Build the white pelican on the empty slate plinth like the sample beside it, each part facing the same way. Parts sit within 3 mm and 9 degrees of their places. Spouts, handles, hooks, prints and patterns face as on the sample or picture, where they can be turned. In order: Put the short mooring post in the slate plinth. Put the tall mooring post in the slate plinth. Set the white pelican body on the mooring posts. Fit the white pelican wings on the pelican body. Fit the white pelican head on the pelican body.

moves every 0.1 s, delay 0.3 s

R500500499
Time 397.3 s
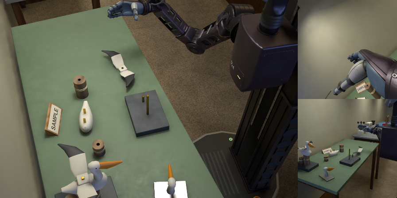C550 R475695514481487403404480521081t513490603i518589604m503590605r489590602l476588586e553754543

hold
R501499499i501500500r500491501l500498501
R501499499m501500500r500464495l502480506
Ri502500500m502500500r502447473l505455497
Rr502458456l506449473
Rr502481463l503469461
Rl501490471
Rl500500487
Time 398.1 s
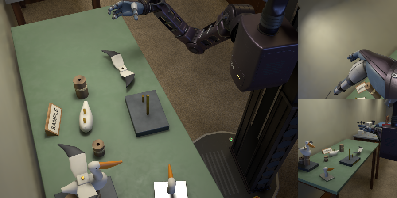C550 R475695514481486403404480521081t513490603i519589604m504590605r489552595l478565591e553754543

Rr500500496l501500495
R500499498
R500497496496498499500r500500498
R500493492491494497500e496500498
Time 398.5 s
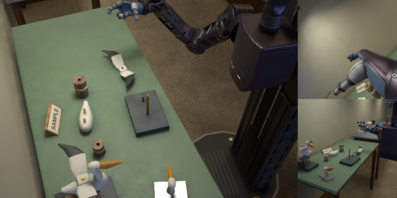C550 R475695514481486403404480521081t513489603i520589604m505590605r491533559l482532553e553754543

R499489488485490494500e494499498
R497485484479486491500e491498496
R496481482473482488500e488498494
R495479480468478484500e486497493
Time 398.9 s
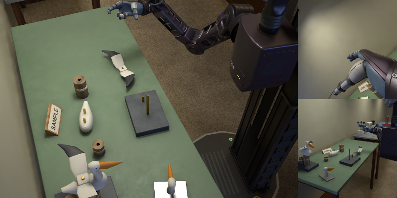C550 R475694513483483403404482520081t513489603i520589604m505590605r491533556l482532550e553754542

R492478480464474480500e484497492
R488477479461469476500e482495490
R483478478458464470500e480494489
R478481476457460465500e479492488
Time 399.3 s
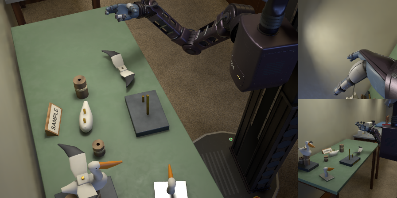C550 R474685506501448415400504496081t513489603i520589604m505590605r491533556l482532550e548753540

R473487473456457461500e478491488
R467494468456454456500e477489488
R463502462457451451500e477488487
R462510454459450448500e477486487
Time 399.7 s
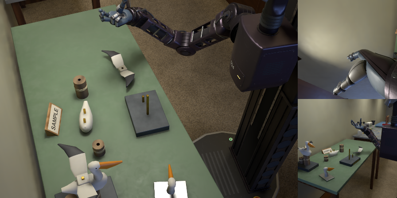C550 R467675499502408461423524441081t513489603i520589604m505590605r491533556l482532550e539750535

R462520445460450444500e477484488
R467529438463452442500
R474537433465455439500
R482543431468459436500
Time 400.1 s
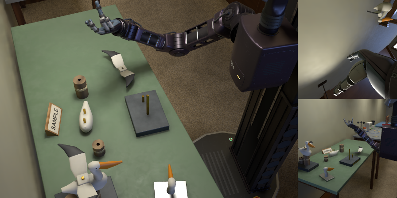C550 R451676485447415503493500400081t513489603i520589604m505590605r491533556l482532550e530745529

R490548432471464435500
R499551437474470435500
R506552444477477435500e484479491
R511552452480483436500e485478492
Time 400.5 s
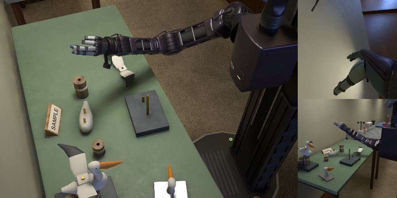C550 R438690461405474484528446421081t513489603i520589604m505590605r491533556l482532550e521738523

R515550461484490438500e486478493
R516546471488496442500e488479494
R516541479491500446500e490481494
R515536487493504452500e491482495
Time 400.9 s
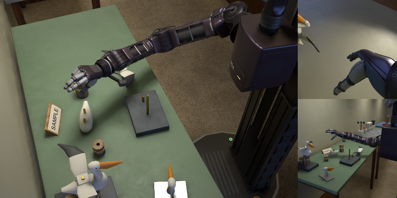C550 R439717432436550442474415455081t513489603i520589604m505590605r491533556l482532550e514730518

R513531492495506459500e492484496
R511526496497508465500e493486496
R510521498499508471500e495488496
R508516500500507477500e496490497
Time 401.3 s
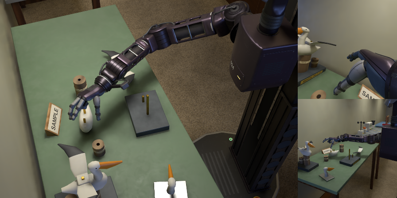C550 R447736422487572432420452465081t513489603i520589604m505590605r491533556l482532550e510723515

R506511500500506483500e497493497
R503506500500504490500e498496498
R502503500500502496500e499498499
hold
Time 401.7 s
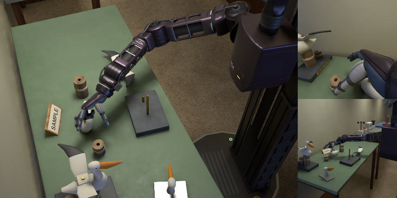C550 R451745422509571430404487474081t513489603i520589604m505590605r491533556l482532550e508718514

hold
hold
hold
hold
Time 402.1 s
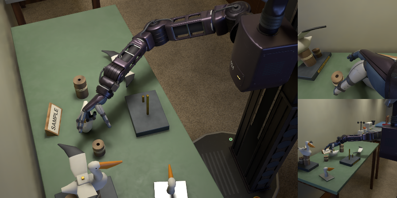C550 R452747422515569429402500479081t513489603i520589604m505590605r491533556l482532550e507716514

R502499499
R503498498
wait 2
R501501499t500501500i500499500m500499500
R502506495t500512501i500492501m500488500
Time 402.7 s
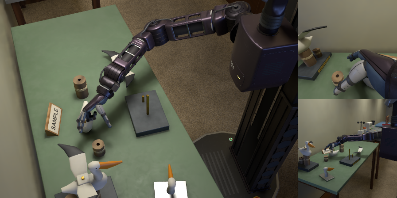C550 R453747422515569429402500479081t513489603i520589604m505590605r491533556l482532550e507717514

R503513491t500512501i500487501
R504518488t500507501i500493501m500489500
R504521487501500500500t500506500i500495500
R504521486t500503500i500499500m500499500
R504521488t500511500i500495500m500497500r500501498l500501498
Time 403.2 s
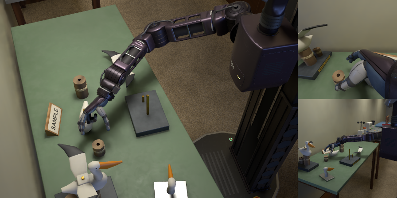C550 R453750420515569429402500479070t513499604i520581605m505580605r491533556l482532550e508718512

R503517490500500500500t500503500i500499500m500498500r500501500l500501500
R503513492t500512499i500494500m500492499r500500499l500500499
R502507495t500497500i500499500m500499500r500500501l500500501
hold
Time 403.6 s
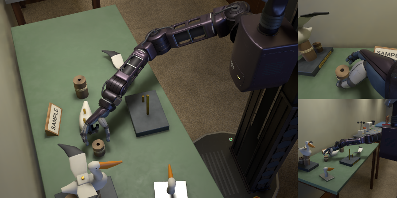C550 R454759415515570430402500479058t513505605i520576606m505576605r491533555l482533550e509722506

hold
Rt500506500i500495500m500494500
Rt500511500i500489500m500488500
R501499499t500511500i500489500m500489500
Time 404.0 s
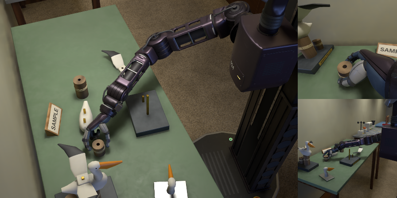C550 R455762413515570430402500479052t513508605i520573606m505572605r492534556l482533550e510724504

Rt500503500i500495500m500495500
Rt500504499i500498499m500497499
Rt501516496i499494498m500493497r500500498l500500498
Rt502527492i499488497m500488495
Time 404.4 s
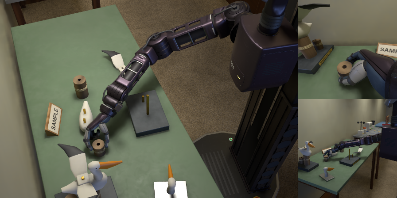C550 R455762413515570430402500479040t513513605i520566606m505565606r492534556l482533550e510724504

Rt502529491i499487497m500486495r500500497l501500498
Rt502529491i499485497m499484495l501501498
Rr500500498
Rr500500498l500500498
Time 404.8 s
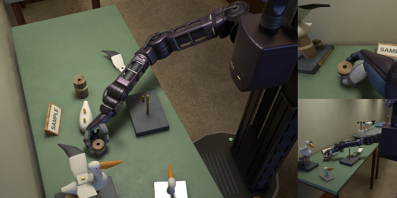C550 R455762413515570430402500479035t513516604i520563605m505563605r492534554l482533549e510724504

Rr500500498l500500498
Rt502526492i499487497m500486496r500500498
R501498499t502523494i499489498m500488497r500500498l500500498
R501491499t502522495i499490498m500489497r500500498
R502482500t502520495r500501498l500501498
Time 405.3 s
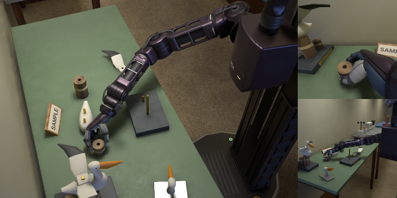C550 R455762413515570430402500479035t513516604i520562605m505563605r492534551l482534546e510724504

R507472500t501519495i499491498m500489497
R513466500500499500500m500490497r500501499e495486513
R521461500500498500500t501521495i499490498m500489497r500501499e494483516
R527459500500497500500t502525493i499488497m499487496
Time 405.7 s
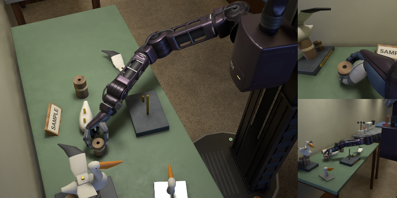C550 R455759413515570430402500479035t513515604i520562605m505563605r492534549l482534544e509723504

R528462500500497500500t502527492i499487497m499486495
R524468500r499501499
R518476499500498500500m500486496
R512484499
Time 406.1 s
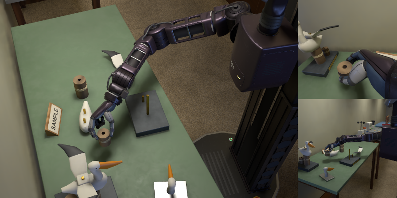C550 R463744413517570430403500477035t513515604i520562605m505563605r492535547l482535543e507717511

R507492499
Rt502525493i499488498m499487496
Rt502523494i499489498m499488496
hold
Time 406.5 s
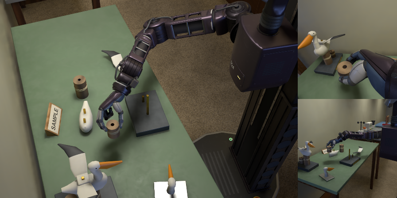C550 R470733414518570431403500475035t513515604i520562605m505563605r491536547l482535543e506714514

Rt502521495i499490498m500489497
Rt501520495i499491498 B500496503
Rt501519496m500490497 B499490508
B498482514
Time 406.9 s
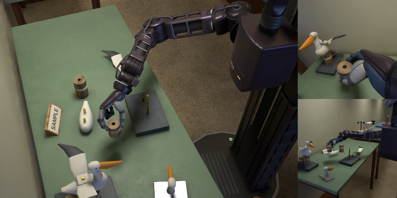C550 R471733414518570431403500474035t513515604i520562605m505563605r491536547l482535543e506714514

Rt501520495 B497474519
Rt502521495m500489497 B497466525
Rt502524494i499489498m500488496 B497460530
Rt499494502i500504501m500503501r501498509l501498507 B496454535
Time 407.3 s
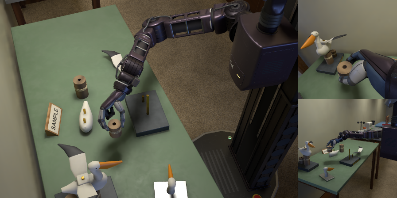C550 R471733414520570431404500472035t513515604i520562605m505563605r491536547l482535543e505714515

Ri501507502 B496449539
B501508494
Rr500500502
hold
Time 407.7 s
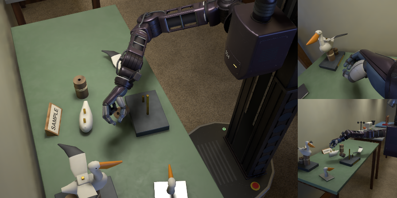C550 R474733419526570433407500465009t514533601i519554604m505553603r491535549l482534544e499714523

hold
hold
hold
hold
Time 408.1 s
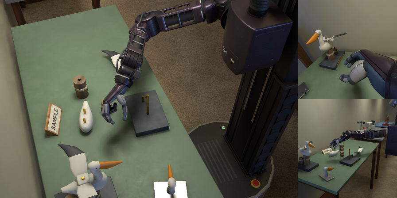C550 R476733416525571434406500465029t512519605i520560605m505560605r492534555l482533550e500714519

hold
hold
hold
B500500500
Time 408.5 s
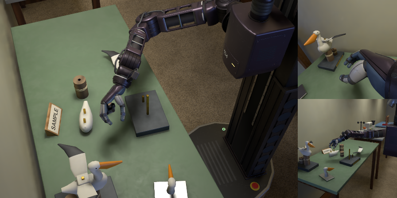C550 R472733420525569432406500466029t512519605i520560605m505560605r492534555l482533550e500714522

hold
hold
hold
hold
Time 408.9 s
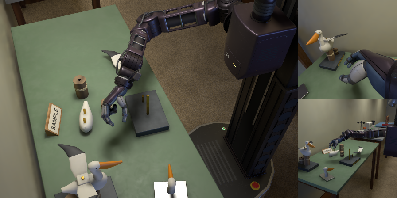C550 R474733419525570433406500466029t512519605i520560605m505560605r492534555l482533550e500714522

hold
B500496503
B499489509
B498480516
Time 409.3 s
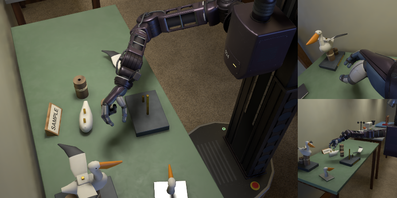C550 R474733419525570433406500466029t512519605i520560605m505560605r492534555l482533550e500714522

B497471522
B497462528
B496456533
B496450539
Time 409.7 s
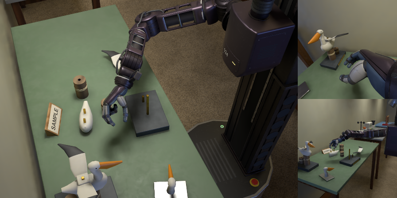C550 R474733419526570433407500463029t512519605i520560605m505560605r492534555l482533550e498714523

B496444543
B496439547
B496437549
B496434551
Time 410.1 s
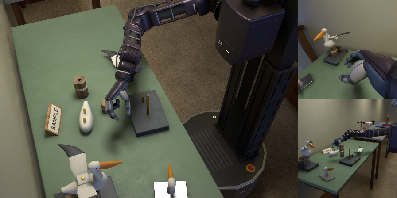C550 R478733426534570437412500453029t512519605i520560605m505560605r492534555l482533550e491714531

B495432552
B495431553
B496433552
B496434551
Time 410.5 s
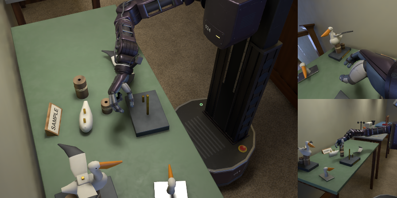C550 R480733435542570442419500441029t512519605i520560605m505560605r492534555l482533550e479714540

B496437549
B496441546
B496447541
B496452537
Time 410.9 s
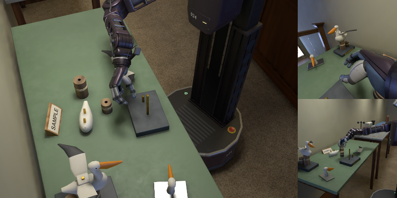C550 R482733443550570448428500431029t512519605i520560605m505560605r492534555l482533550e464714548

B496459532
B497466527
B498474520
B499482514
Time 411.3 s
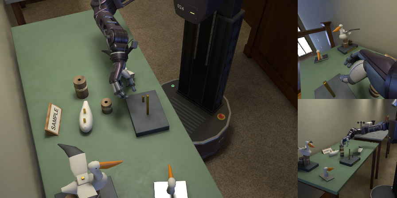C550 R482733451556570455438500422029t512519605i520560605m505560605r492534555l482533550e452714552

B499491507
hold
hold
hold
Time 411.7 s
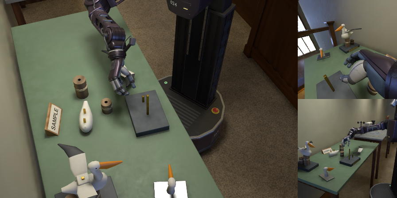C550 R482733455559569459442500418029t512519605i520560605m505560605r492534555l482533550e446714554

hold
hold
R496502503500502500500
R491505506500505500500t500498500i500501500m500501500
